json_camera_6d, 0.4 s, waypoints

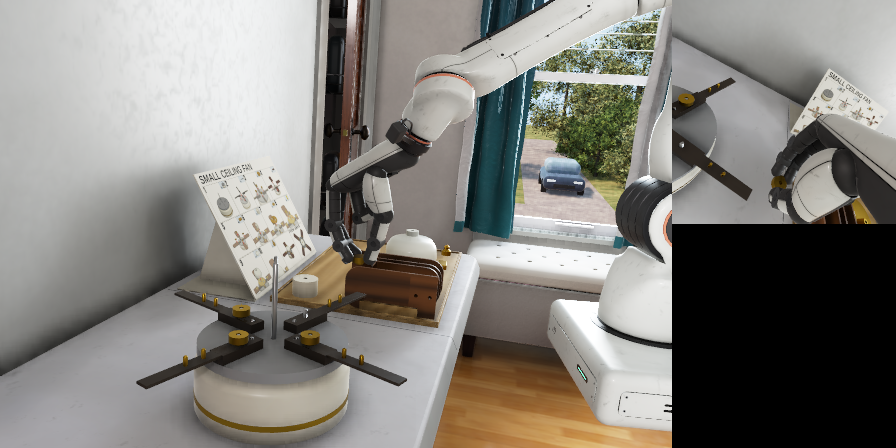R 39 45 977, 1 98 21, -82 -11 57, 14, tips 21 47 177, 33 82 178, 8 83 177, -15 61 79, -31 59 72. Base. Camera 432, 5 -97 -23
{"arm": {"position": [0.039, 0.045, 0.977], "rotation": [-0.578, 0.180, -0.796, -0.816, -0.114, 0.566], "gripper": 0.014, "thumb": [0.021, 0.047, 0.177], "index": [0.033, 0.082, 0.178], "middle": [0.008, 0.083, 0.177], "ring": [-0.015, 0.061, 0.079], "little": [-0.031, 0.059, 0.072]}, "base": [0.000, 0.000, 0.000]}

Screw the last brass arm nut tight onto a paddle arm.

{"arm": {"position": [-0.014, 0.074, 0.872], "rotation": [-0.264, 0.207, -0.942, -0.964, -0.079, 0.252], "gripper": 0.000, "thumb": [0.019, 0.062, 0.173], "index": [0.032, 0.075, 0.176], "middle": [0.008, 0.076, 0.174], "ring": [-0.015, 0.061, 0.079], "little": [-0.030, 0.058, 0.073]}, "base": [0.000, 0.000, 0.000]}
